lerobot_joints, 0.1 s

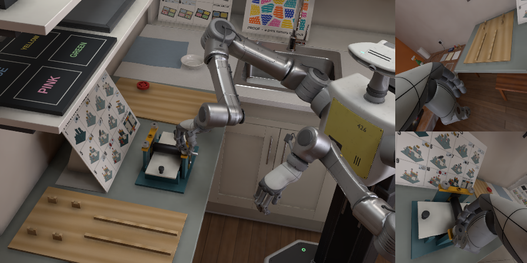R joints 106 68 -104 123 89 -101 158, 574 -320 141, 0 1 -100, 6 -100 -1, 18, tips 16 33 134, 26 69 135, 6 67 134, -12 46 60. L joints 83 50 -63 140 62 -101 101, 526 59 183, 0 -1 -100, -100 2 0, 30, tips 15 -28 134, 25 -74 135, 7 -73 135, -11 -74 131. Torso joints 727. Base. Camera 1345 787 1235, -47 -64 -60, -83 56 6
{"right_j1.pos": 105.9, "right_j2.pos": 67.6, "right_j3.pos": -104.0, "right_j4.pos": 123.2, "right_j5.pos": 89.5, "right_j6.pos": -100.6, "right_j7.pos": 157.9, "right_grip.pos": 18, "right_thumb_x.pos": 15.7, "right_thumb_y.pos": 33.2, "right_thumb_z.pos": 133.9, "right_index_x.pos": 25.7, "right_index_y.pos": 68.7, "right_index_z.pos": 134.9, "right_middle_x.pos": 6.3, "right_middle_y.pos": 66.6, "right_middle_z.pos": 134.2, "right_ring_x.pos": -11.6, "right_ring_y.pos": 46.3, "right_ring_z.pos": 60.0, "left_j1.pos": 82.5, "left_j2.pos": 49.7, "left_j3.pos": -63.4, "left_j4.pos": 139.6, "left_j5.pos": 61.6, "left_j6.pos": -101.3, "left_j7.pos": 100.9, "left_grip.pos": 28, "left_thumb_x.pos": 14.8, "left_thumb_y.pos": -27.7, "left_thumb_z.pos": 134.1, "left_index_x.pos": 25.4, "left_index_y.pos": -73.7, "left_index_z.pos": 135.5, "left_middle_x.pos": 7.0, "left_middle_y.pos": -73.3, "left_middle_z.pos": 135.1, "left_ring_x.pos": -11.2, "left_ring_y.pos": -74.0, "left_ring_z.pos": 131.3, "t1.pos": 727.0, "forward.pos": 0.0, "left.pos": 0.0, "turn_left.pos": 0.0}

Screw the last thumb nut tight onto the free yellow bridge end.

{"right_j1.pos": 111.7, "right_j2.pos": 62.4, "right_j3.pos": -111.1, "right_j4.pos": 115.7, "right_j5.pos": 101.8, "right_j6.pos": -99.8, "right_j7.pos": 169.5, "right_grip.pos": 3, "right_thumb_x.pos": 15.7, "right_thumb_y.pos": 50.3, "right_thumb_z.pos": 127.9, "right_index_x.pos": 24.5, "right_index_y.pos": 61.6, "right_index_z.pos": 132.7, "right_middle_x.pos": 6.3, "right_middle_y.pos": 62.6, "right_middle_z.pos": 132.2, "right_ring_x.pos": -11.6, "right_ring_y.pos": 46.3, "right_ring_z.pos": 59.9, "left_j1.pos": 82.6, "left_j2.pos": 49.7, "left_j3.pos": -63.4, "left_j4.pos": 139.6, "left_j5.pos": 61.7, "left_j6.pos": -101.3, "left_j7.pos": 100.9, "left_grip.pos": 28, "left_thumb_x.pos": 14.7, "left_thumb_y.pos": -27.8, "left_thumb_z.pos": 134.1, "left_index_x.pos": 24.7, "left_index_y.pos": -74.4, "left_index_z.pos": 135.5, "left_middle_x.pos": 7.0, "left_middle_y.pos": -72.6, "left_middle_z.pos": 135.2, "left_ring_x.pos": -11.1, "left_ring_y.pos": -74.0, "left_ring_z.pos": 131.2, "t1.pos": 726.9, "forward.pos": 0.0, "left.pos": 0.0, "turn_left.pos": 0.0}
